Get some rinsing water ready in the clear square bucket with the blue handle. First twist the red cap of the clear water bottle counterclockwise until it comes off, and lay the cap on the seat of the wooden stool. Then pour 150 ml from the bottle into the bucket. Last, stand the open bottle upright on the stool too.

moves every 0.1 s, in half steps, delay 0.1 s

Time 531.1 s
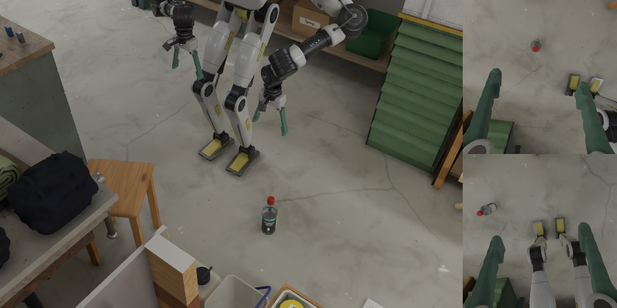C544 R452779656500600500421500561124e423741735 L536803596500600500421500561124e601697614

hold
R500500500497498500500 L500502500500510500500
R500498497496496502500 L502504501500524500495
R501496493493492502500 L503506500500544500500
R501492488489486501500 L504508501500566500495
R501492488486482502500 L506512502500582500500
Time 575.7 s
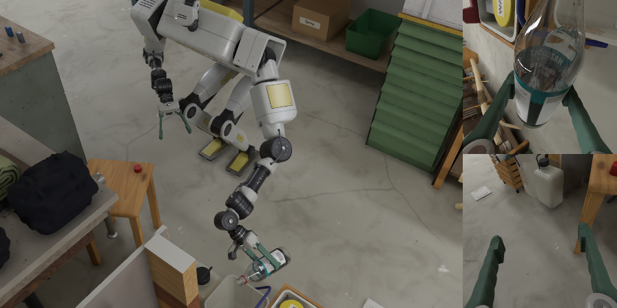C544 R432864650526550417405499470123e394841790 L534885485565566462446575538069e541820580

L492510494483502522500
L492492497483502525500
L497464500485504529500
L501440506483506532500
L499432507483506532500
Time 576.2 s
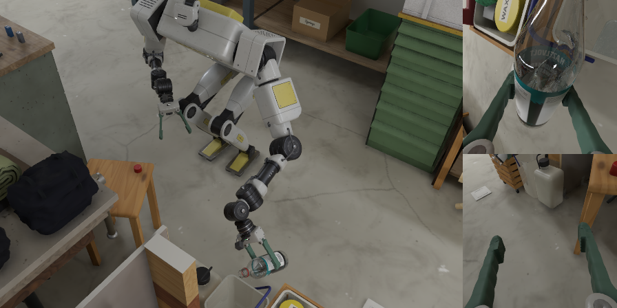C544 R432864650526550417405499470123e394841790 L533882485546574450429564529069e553825588

L487434513486506532500
L470434520486508532500
L450436532485508529500
L431440540489508524500
R499500502 L416448546491510521500
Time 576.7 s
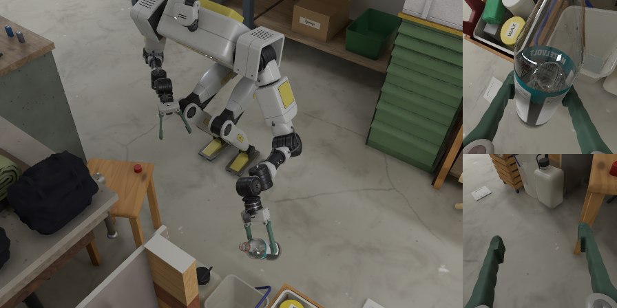C544 R432864650526550417405499470123e394841790 L525865491519576437415544527069e557837604

L410452547491512518500
L409454549491512518500
R500500500 L410454547492510519500
L410454547492510519500
L410454547492512519500
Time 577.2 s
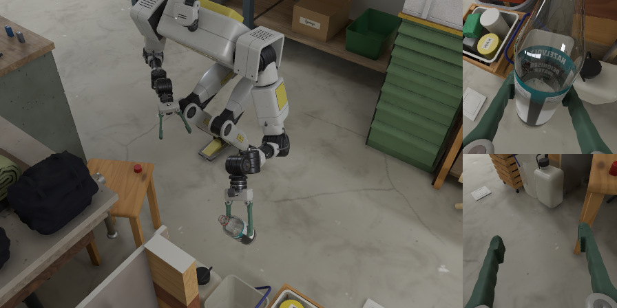C544 R432864651526550417405499470123e393841790 L501852503499572431411531533069e546845614

L409454549492512519500
L409454549491512521500
L410454547491512518500
L408458550492512519500
L408462550492510517500
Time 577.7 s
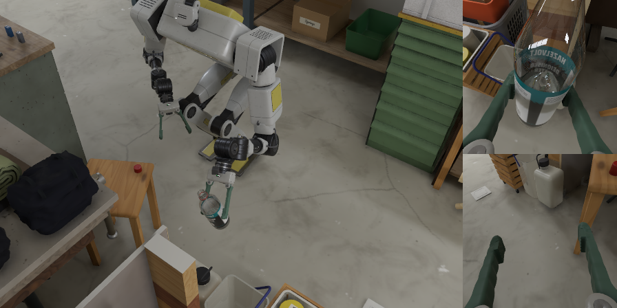C544 R432864651526550417405499470123e394841790 L477840516479565427410518541069e535850622

L407466552492510517500
L408470550493512515500
L401474552495512514500
L404482552494510511500
L419490546494510508500
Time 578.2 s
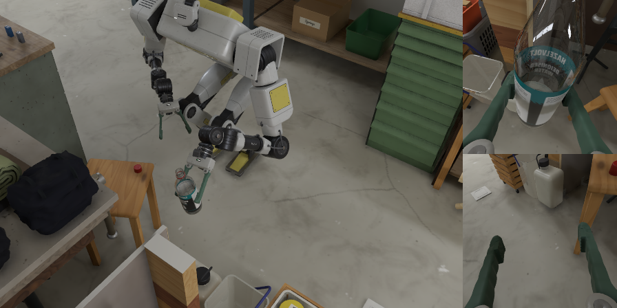C544 R432864651526550417405499470123e394841790 L453833530465556425412508547069e544844611

L416494549498512509500
L420498547499508507500
L426504544499508504500e470432418
L429504539498506503500e458430424
L422508548499508504500e440444443
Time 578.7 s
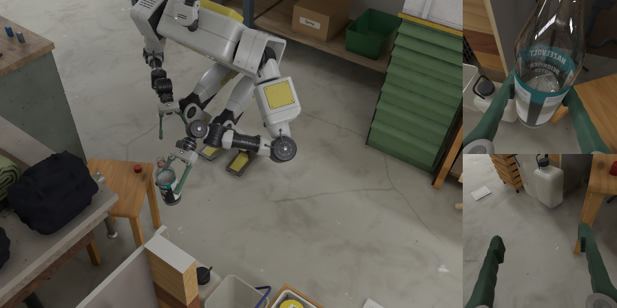C544 R432864651525550417405499470123e394841790 L432832541456551426416504553069e548822583

L425502541496506505500e430438446
L417506552498508503500e419458468
L412506551496506505500e410442463
L404500552495508506500e396458480
L403510559499508504500e395476495
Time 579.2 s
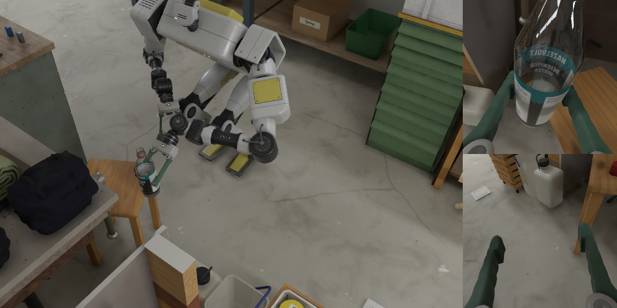C544 R432864651525550417405499470123e394841790 L409832554449547428419502558069e528804568

L410506551496506505500
L411500550496508505500
L427518545498506503500e419476506
L447532530498504503500
L467540517
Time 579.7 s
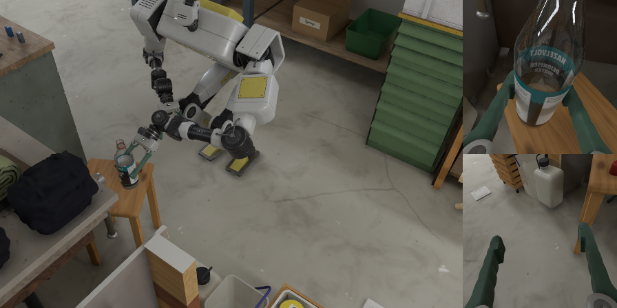C544 R432864651525550417405499470123e394841790 L388836566443542429422500562069e503797568

L485544509
L500538503
L504522498
L500508500500502500500
hold
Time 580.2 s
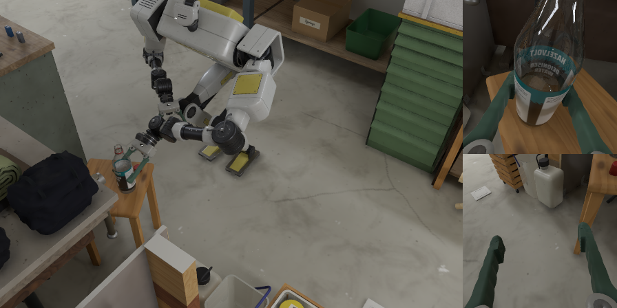C544 R432864651526550417405499470123e394841790 L385845568443542430423500563069e494791569

hold
hold
hold
hold
hold
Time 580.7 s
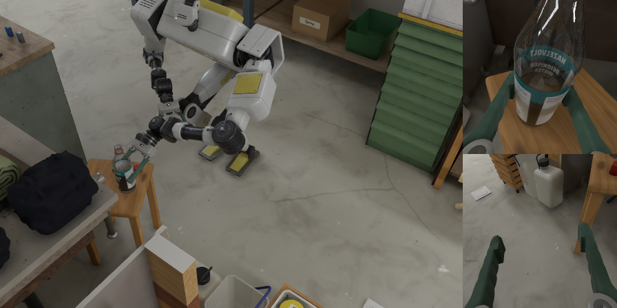C544 R432864651526550417405499470123e394841790 L385845568442542430423500564069e494791568

hold
hold
hold
hold
hold
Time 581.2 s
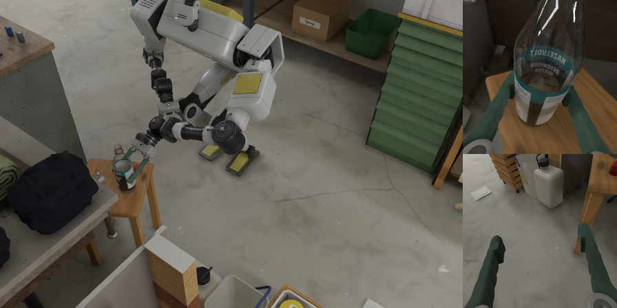C544 R432864651526550417405499470123e394841790 L385845568442542430423500564069e494791568

hold
hold
hold
hold
hold
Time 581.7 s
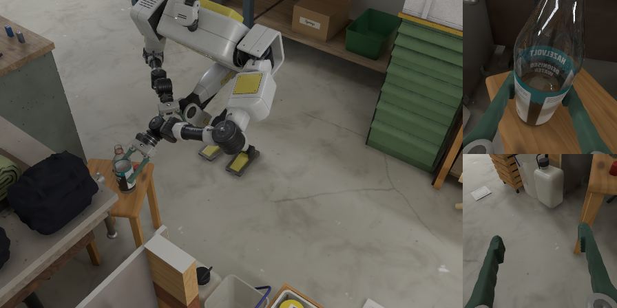C544 R432864651526550417405499470123e394841790 L385845568442542430423500564069e494791568

hold
hold
hold
hold
hold
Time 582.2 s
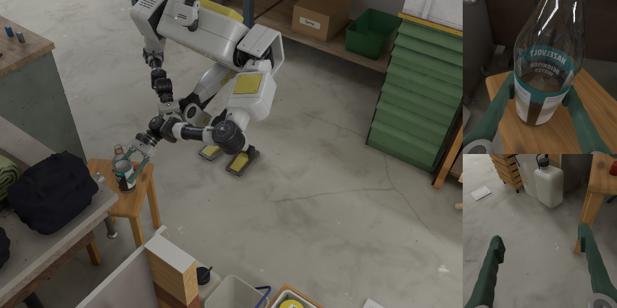C544 R432864651526550417405499470123e394841790 L385845568442542430423500564069e494791568

hold
hold
hold
hold
hold
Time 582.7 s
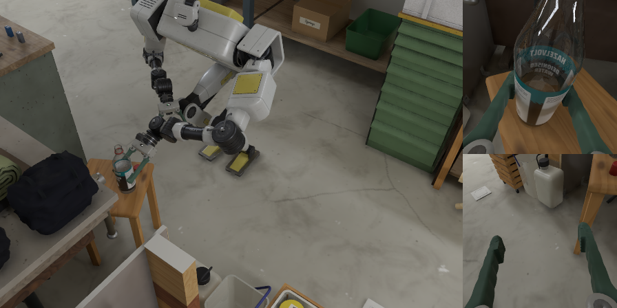C544 R432864651526550417405499470123e394841790 L385845568442542430423500564069e494791568

hold
hold
L500502500500500500539
hold
hold
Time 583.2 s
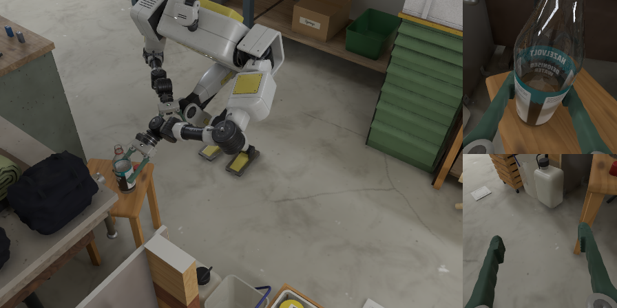C544 R432864651526550417405499470123e394841790 L385845568442542430423500564070e494791568

hold
hold
hold
hold
hold
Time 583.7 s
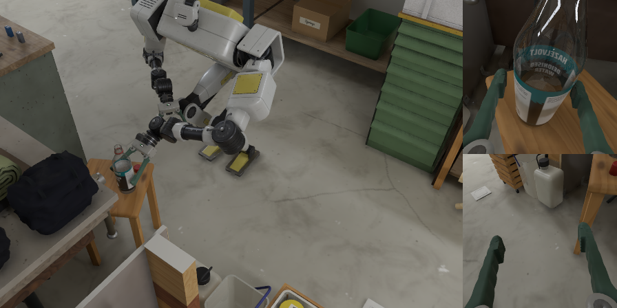C544 R432864651526550417405499470123e394841790 L385845568442542430423500564108e494791568

L505496506500500500503
L513490515
L524484528500500500509
L532476540
L542470550
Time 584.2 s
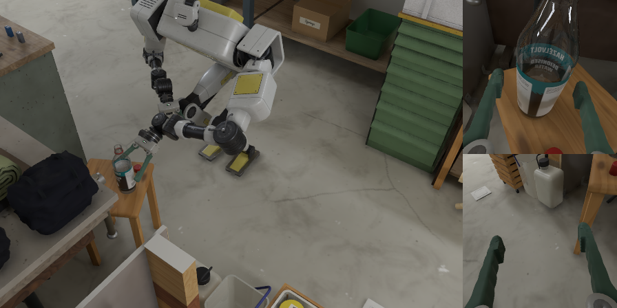C544 R432864651526550417405499470123e394841790 L388842573442542430423500564117e496791568

L549464558
L551462562e512522504
L552460563e507524508
L549464558500498500505e499518507
L540468549
